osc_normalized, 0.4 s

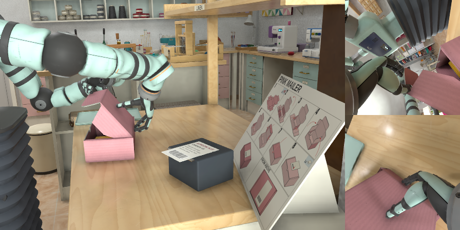R 495 1 876, -79 44 -43, 54 15 -83, 80, tips 12 -7 104, 18 85 106, 4 86 105. L 405 84 947, 20 -96 -22, 93 26 -26, 30, tips 10 -17 104, 18 -60 106, 3 -60 105. Base. Camera 458 -1001 1142, 17 95 -26, 98 -18 -3

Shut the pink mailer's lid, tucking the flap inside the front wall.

[0.000, 0.000, 0.000, 0.000, 0.000, 0.000, -0.96, 0.000, 0.000, 0.000, 0.000, 0.000, 0.000, 0.000, 0.000, 0.000, 0.007, -0.002, 0.034, 0.029, 0.459, 0.005, 0.35, 0.008, -0.004, 0.003, 0.001, 0.006, -0.004, 0.000, 0.000, 0.000, 0.000, 0.000, 0.000]
